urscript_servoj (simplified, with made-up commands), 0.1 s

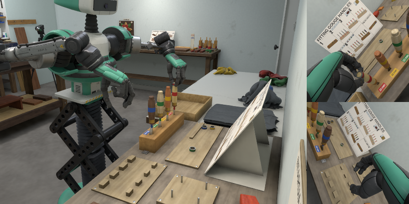R joints 66 95 -49 109 109 -65 -21, 436 -384 255, 0 0 -100, 82 57 0, 34, tips 15 22 125, 24 71 126, 6 71 126, -10 41 66, -21 39 59. L joints 83 48 -70 125 60 -81 54, 449 68 220, 0 -2 -100, -94 34 0, 10, tips 15 -34 124, 24 -61 125, 5 -57 123, -9 -40 59, -21 -39 54. Torso joints 276. Base. Camera 901 -1038 524, -43 84 -32, 89 45 0
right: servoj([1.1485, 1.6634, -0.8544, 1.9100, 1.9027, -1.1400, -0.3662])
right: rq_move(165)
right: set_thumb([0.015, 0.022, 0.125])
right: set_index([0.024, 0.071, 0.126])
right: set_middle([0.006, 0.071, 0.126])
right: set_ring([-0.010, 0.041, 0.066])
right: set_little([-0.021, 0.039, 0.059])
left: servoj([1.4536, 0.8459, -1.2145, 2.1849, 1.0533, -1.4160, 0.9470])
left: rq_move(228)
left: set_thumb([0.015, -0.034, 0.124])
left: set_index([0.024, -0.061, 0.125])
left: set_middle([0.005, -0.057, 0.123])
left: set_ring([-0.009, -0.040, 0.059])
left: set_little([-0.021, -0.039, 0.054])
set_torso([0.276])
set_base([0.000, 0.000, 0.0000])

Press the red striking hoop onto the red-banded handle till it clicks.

right: servoj([1.1491, 1.6558, -0.8516, 1.9047, 1.8982, -1.1452, -0.3639])
left: servoj([1.4445, 0.8461, -1.2227, 2.1783, 1.0500, -1.4100, 0.9419])
left: rq_move(255)
left: set_thumb([0.019, -0.065, 0.110])
left: set_index([0.021, -0.043, 0.118])
left: set_middle([0.005, -0.047, 0.119])
left: set_ring([-0.010, -0.041, 0.057])
left: set_little([-0.021, -0.040, 0.052])
